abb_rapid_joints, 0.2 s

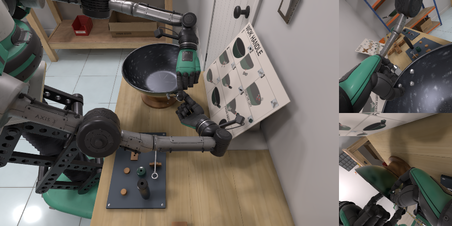R joints 53 19 -21 28 103 -105 63, 529 -147 133, -25 87 43, 1 45 -90, 1, tips 12 35 124, 18 57 126, 7 44 69, -10 42 62, -21 41 56. L joints 80 -6 -81 31 128 -74 -85, 518 -148 154, -10 -26 -96, 34 90 -28, 31, tips 17 -15 124, 16 -78 125, 6 -45 63, -10 -43 56, -22 -42 51. Torso joints 304. Base. Camera 341 -604 646, 17 60 -78, 96 -29 -1
T_ROB_R: MoveAbsJ [52.5,19.3,-20.8,27.6,102.6,-105.4,63.3], vmax, fine, tool0;
T_ROB_R: g_MoveTo 0.7;
T_ROB_R: Set_thumb [11.8,34.9,124.5];
T_ROB_R: Set_index [18.1,56.8,125.5];
T_ROB_R: Set_middle [6.7,44.4,68.6];
T_ROB_R: Set_ring [-9.9,41.6,62.1];
T_ROB_R: Set_little [-21.3,40.8,56.1];
T_ROB_L: MoveAbsJ [80.5,-6.1,-80.6,30.6,127.6,-74.2,-85.3], vmax, fine, tool0;
T_ROB_L: g_MoveTo 31.4;
T_ROB_L: Set_thumb [17.2,-14.9,124.3];
T_ROB_L: Set_index [15.8,-77.9,125.0];
T_ROB_L: Set_middle [6.1,-44.7,62.7];
T_ROB_L: Set_ring [-10.0,-43.3,55.7];
T_ROB_L: Set_little [-21.8,-41.7,50.7];
Set_torso [304.3];
Set_base [0.0,0.0,0.0];

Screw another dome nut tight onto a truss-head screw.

T_ROB_R: MoveAbsJ [52.9,19.2,-20.9,26.9,102.5,-105.5,63.0], vmax, fine, tool0;
T_ROB_R: g_MoveTo 5.0;
T_ROB_R: Set_thumb [9.8,31.9,124.4];
T_ROB_R: Set_index [19.5,59.6,125.4];
T_ROB_R: Set_middle [6.7,44.3,67.8];
T_ROB_R: Set_ring [-9.9,41.5,61.3];
T_ROB_R: Set_little [-21.7,40.8,56.2];
T_ROB_L: MoveAbsJ [80.5,-6.5,-80.6,29.8,127.6,-74.4,-85.8], vmax, fine, tool0;
T_ROB_L: g_MoveTo 16.8;
T_ROB_L: Set_thumb [16.3,-34.8,121.2];
T_ROB_L: Set_index [16.8,-64.6,123.9];
T_ROB_L: Set_middle [6.1,-44.2,63.5];
T_ROB_L: Set_ring [-10.1,-43.6,55.5];
T_ROB_L: Set_little [-21.4,-41.7,50.7];
Set_base [0.0,0.2,0.0];
